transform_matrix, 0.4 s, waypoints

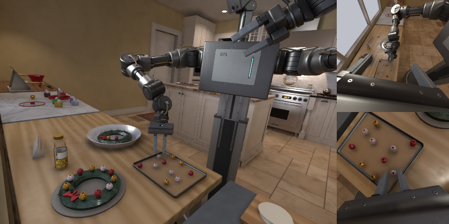R 494 -191 37, 39 26 -88, 55 -84 0, 25. L 465 64 477, -7 -83 -56, -95 23 -22, 110. Camera 1078 146 389, -85 -46 -25, -49 87 9
right matrix: 0.737 0.550 0.393 0.494 0.484 -0.835 0.261 -0.191 0.471 -0.002 -0.882 0.037; gripper: 0.025
left matrix: -0.315 -0.946 -0.073 0.465 -0.509 0.233 -0.828 0.064 0.801 -0.224 -0.556 0.477; gripper: 0.110

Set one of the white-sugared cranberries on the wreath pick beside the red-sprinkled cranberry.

right matrix: 0.737 0.550 0.393 0.500 0.484 -0.835 0.262 -0.188 0.472 -0.003 -0.881 0.022
left matrix: -0.316 -0.946 -0.073 0.465 -0.510 0.234 -0.828 0.064 0.801 -0.224 -0.556 0.477
